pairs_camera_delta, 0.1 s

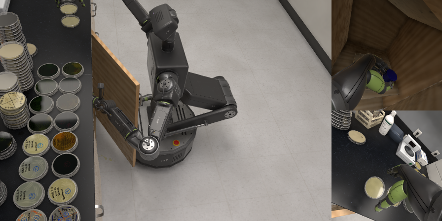R -462 -513 1471, -10 62 78, -98 6 -18, 96, tips 15 -12 123, 21 106 124, 4 106 125, -13 107 122, -28 104 102. L -430 -102 1578, -27 -44 86, 96 -14 23, 32, tips 16 -23 124, 21 -71 126, 4 -69 125, -12 -64 122, -27 -66 110. Camera 1886, 11 -62 -77

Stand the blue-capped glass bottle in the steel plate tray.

R: position x=+0 y=+0 z=+0 rotation rx=-0.1 ry=+0.0 rz=+0.0 | L: position x=-39 y=+11 z=+30 rotation rx=+0.0 ry=-2.4 rz=-2.6 grip=-15 thumb thumb_x=+3 thumb_y=-26 thumb_z=-8 index index_x=+0 index_y=+17 index_z=-5 middle middle_x=+0 middle_y=+10 middle_z=-4 little little_x=+0 little_y=+0 little_z=+0
